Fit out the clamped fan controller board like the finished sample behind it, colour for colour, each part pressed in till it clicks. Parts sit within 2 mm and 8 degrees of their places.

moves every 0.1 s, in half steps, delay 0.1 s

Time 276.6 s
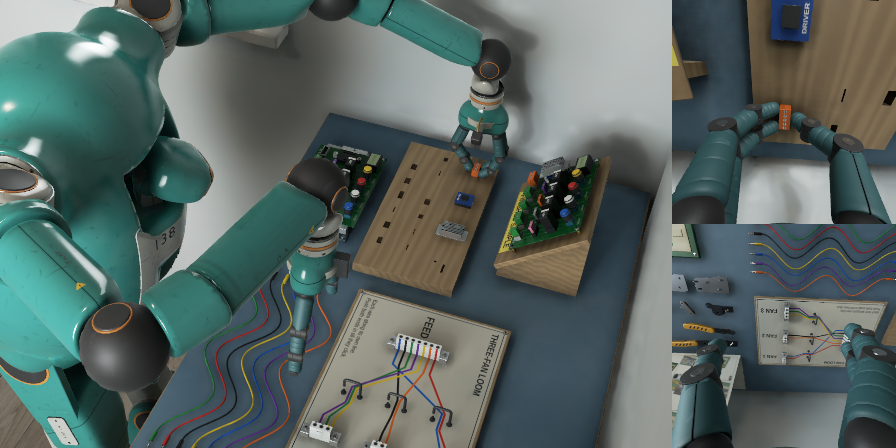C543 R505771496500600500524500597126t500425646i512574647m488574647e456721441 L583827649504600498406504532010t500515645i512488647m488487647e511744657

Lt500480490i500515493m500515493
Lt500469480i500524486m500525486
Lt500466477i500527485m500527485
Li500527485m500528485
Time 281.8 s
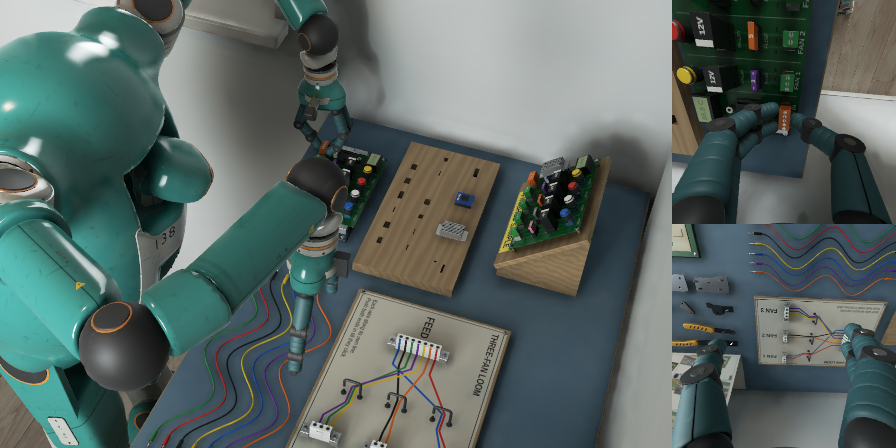C543 R505771496500600500524500597126t500425646i512574647m488574647e456721441 L512825658510599496406511532011t500515644i512487646m488486646e462718695

L503476499500496500500t500502500i500495500m500495500
L513468494499480502500t500513501i500487500m500487500
L529468487498462503500t500513502
L557476474497446505500i500490500
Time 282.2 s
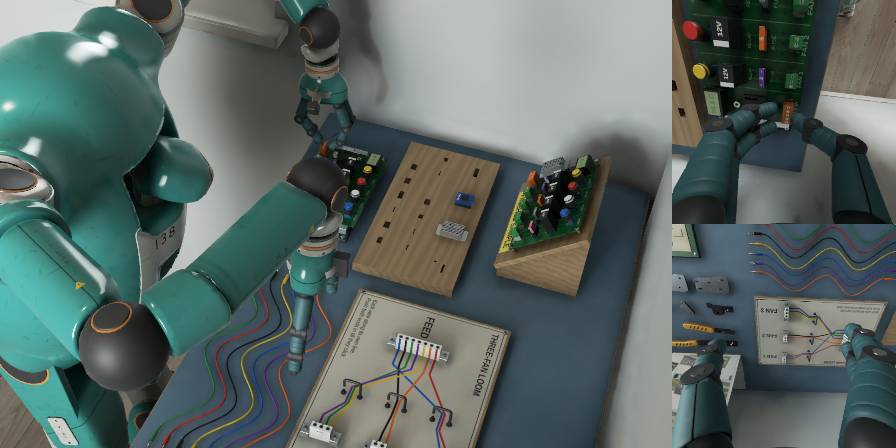C543 R505771496500600500524500597126t500425646i512574647m488574647e456721441 L513820658510599496404510526018t500518644i512483646m488482646e460717696

L581484462497438505500m500495500
L594492456497438505500e590518465
L599500454497442505500t500501500
L600504452500446504500
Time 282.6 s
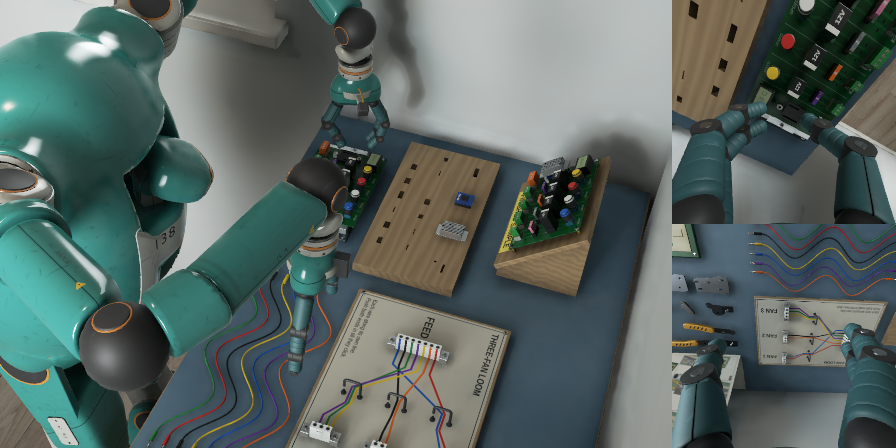C543 R505771496500600500524500597126t500425646i512574647m488574647e456721441 L529816650507600497402507483037t500527645i512473646m488473646e474720691

L597508453500448504500
L597512453499450502500
L599516454499448502500
R500502500 L596518455501446503500e574530423
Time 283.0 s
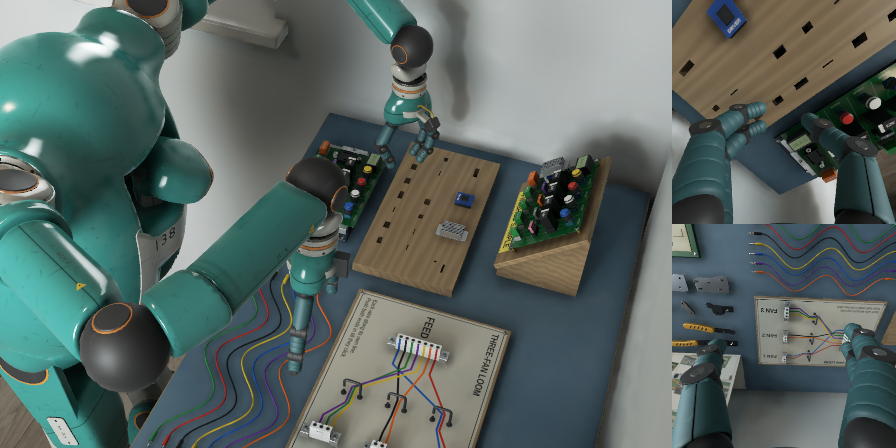C543 R505771496500600500524500597126t500425646i512574647m488574647e456721441 L551817640504600498416503446038t500528645i512473646m488472646e493725679

L591518456501444503500e568530417
L580516464501444503500
L560518473501446503500
L541516482500458500500
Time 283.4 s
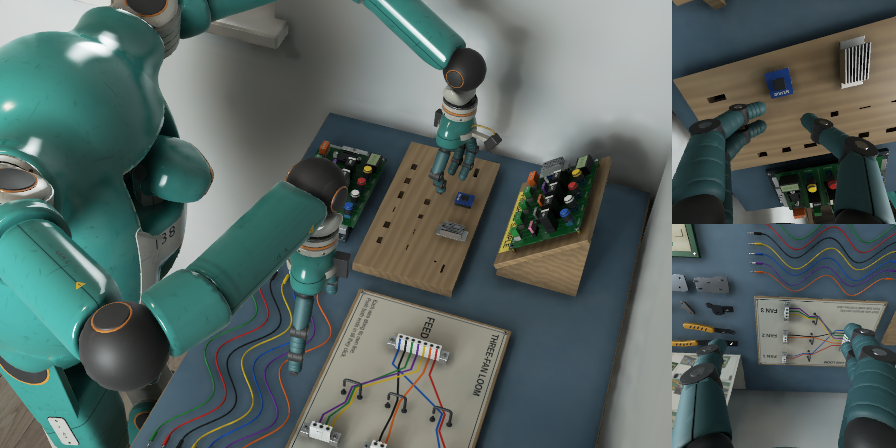C543 R505771496500600500524500597126t500425646i512574647m488574647e456721441 L570821630501600499445500416038t500528645i512473646m488472646e508733662

L523512493500470500500
L510508499
L503502499501496498500
hold
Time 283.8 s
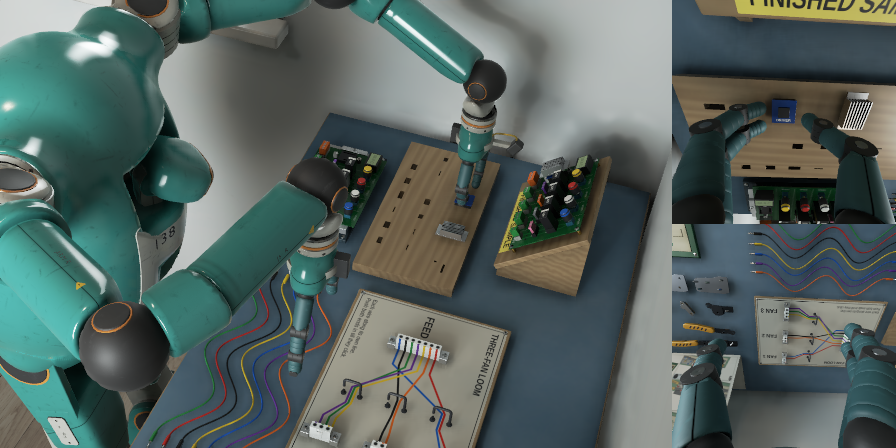C543 R505771496500600500524500597126t500425646i512574647m488574647e456721441 L576823628500600499466499406038t500528645i512473646m488472646e512737655

hold
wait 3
L500502500
hold
hold
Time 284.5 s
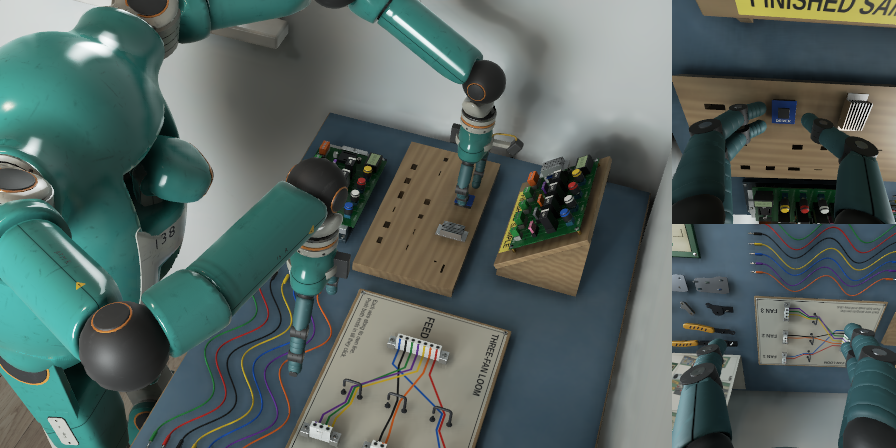C543 R505771496500600500524500597126t500425646i512574647m488574647e456721441 L576823628501600499466500406038t500528645i512473646m488472646e512737655

hold
L499512502
L499520502
L499520502
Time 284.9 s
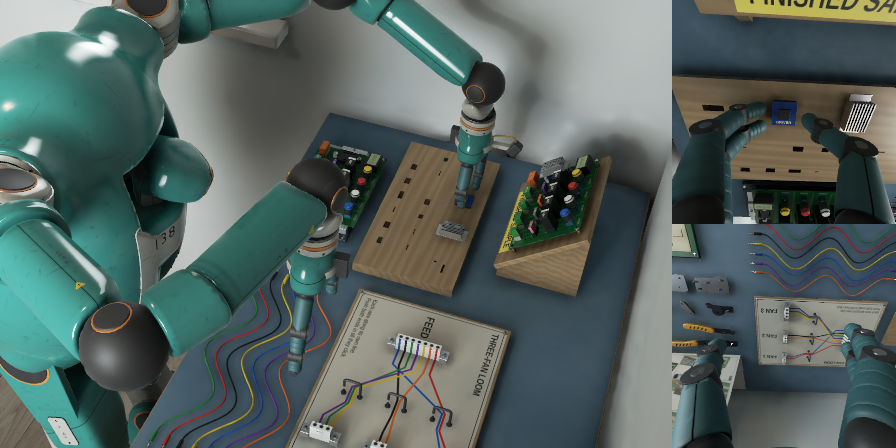C543 R505771496500600500524500597126t500425646i512574647m488574647e456721441 L576825628501600499466500406038t500528645i512473646m488472646e512737655

L500512500
L500506500
L500502500
Lt500497500i500503500m500503500
Lt500496500i500504500m500504500
